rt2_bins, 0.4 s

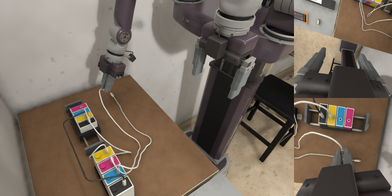R 449 -206 135, 37 -2 -93, 20 -97 10, 9. L 352 188 373, 0 0 -100, 1 -100 0, 94. Camera 709 386 662, -46 -57 -68, -79 61 1

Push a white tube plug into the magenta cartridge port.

0 162 120 133 145 61 97 254 128 128 128 128 128 128 0
